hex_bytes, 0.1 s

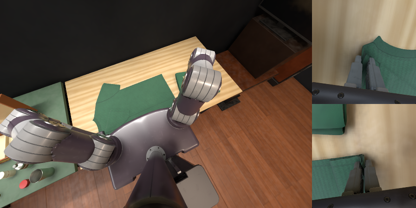R 176 811 297, 8 96 25, 43 19 -88, 10. L -377 811 36, -24 96 10, -40 -19 90, 14. Base. Camera 834, 0 93 36, 100 0 0

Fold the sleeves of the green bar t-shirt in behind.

8058047F27DD7EB7FCBEC8097F47F38187E9800BE8800800800
